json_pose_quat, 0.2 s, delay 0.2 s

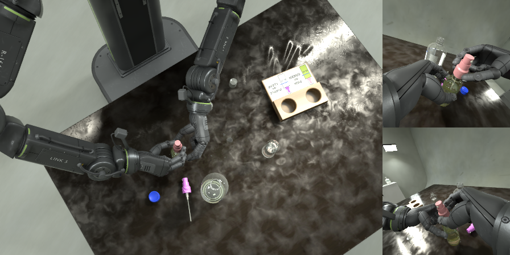R 447 -137 147, -19 82 -55, 94 31 13, 18, tips 13 25 104, 19 55 105, 5 55 105, -8 36 47, -19 35 43. L 452 -130 94, 13 -87 -47, -99 -15 1, 30, tips 12 -15 105, 20 -58 105, 5 -57 106, -9 -36 47, -18 -35 43. Base. Camera 662 -230 1287, -20 13 -97, 54 84 0
{"right": {"position": [0.447, -0.137, 0.147], "rotation": [0.348, -0.491, -0.729, -0.325], "gripper": 0.018, "thumb": [0.013, 0.025, 0.104], "index": [0.019, 0.055, 0.105], "middle": [0.005, 0.055, 0.105], "ring": [-0.008, 0.036, 0.047], "little": [-0.019, 0.035, 0.043]}, "left": {"position": [0.452, -0.130, 0.094], "rotation": [0.337, 0.653, -0.557, 0.388], "gripper": 0.030, "thumb": [0.012, -0.015, 0.105], "index": [0.020, -0.058, 0.105], "middle": [0.005, -0.057, 0.106], "ring": [-0.009, -0.036, 0.047], "little": [-0.018, -0.035, 0.043]}, "base": [0.000, 0.000, 0.000]}

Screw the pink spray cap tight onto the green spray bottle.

{"right": {"position": [0.451, -0.140, 0.146], "rotation": [0.348, -0.491, -0.729, -0.326], "gripper": 0.003, "thumb": [0.014, 0.040, 0.099], "index": [0.019, 0.049, 0.104], "middle": [0.005, 0.046, 0.102], "ring": [-0.008, 0.035, 0.047], "little": [-0.018, 0.035, 0.043]}, "left": {"position": [0.452, -0.130, 0.095], "gripper": 0.016, "thumb": [0.013, -0.036, 0.100], "index": [0.019, -0.047, 0.102], "middle": [0.005, -0.047, 0.102]}}
